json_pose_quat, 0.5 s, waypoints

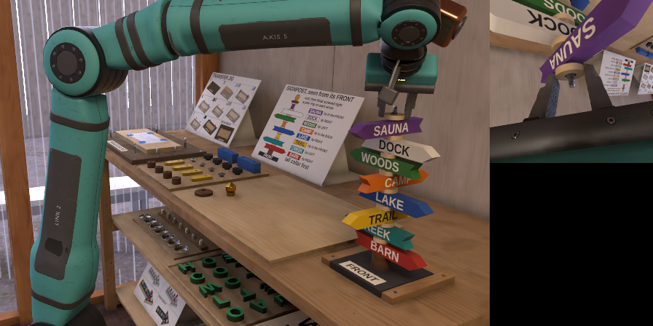R 545 -436 1148, 53 41 -74, -61 79 0, 35. Camera -241 -982 1288, 61 75 -26, 78 -62 1
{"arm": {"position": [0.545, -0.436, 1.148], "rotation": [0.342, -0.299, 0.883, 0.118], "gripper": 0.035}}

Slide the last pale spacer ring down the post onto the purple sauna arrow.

{"arm": {"position": [0.544, -0.436, 1.144], "rotation": [0.341, -0.299, 0.883, 0.118], "gripper": 0.058}}
